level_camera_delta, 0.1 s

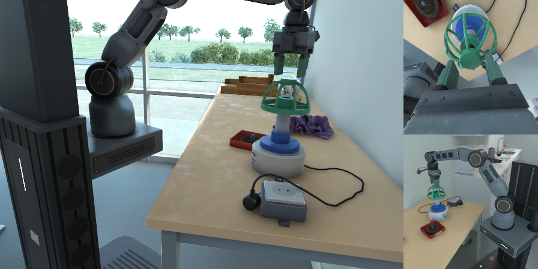R 248 88 798, 1 100 1, 77 -1 -63, 55. Base. Camera 382, 1 33 94, 100 -4 0

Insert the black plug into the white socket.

R487489475507500494469 B500500500
